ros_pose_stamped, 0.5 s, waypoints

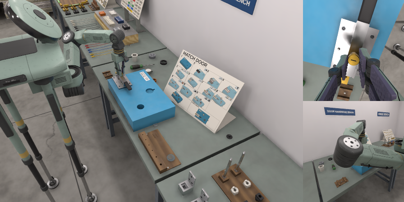R 542 56 176, 0 0 -100, -96 -26 0, 19. Base. Camera 149 -1147 1042, 34 66 -67, 89 -46 0
pose: {position: {x: 0.5421, y: 0.0562, z: 0.1756}, orientation: {x: 0.795, y: -0.607, z: 0.001, w: 0.002}}
gripper: {position: 0.0195}
base: {forward: 0.0000, left: 0.0000, turn_left: 0.000}

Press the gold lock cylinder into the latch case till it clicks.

pose: {position: {x: 0.5421, y: 0.0562, z: 0.1656}, orientation: {x: 0.793, y: -0.610, z: 0.003, w: -0.001}}
gripper: {position: 0.0098}
base: {forward: 0.0005, left: 0.0002, turn_left: 0.000}
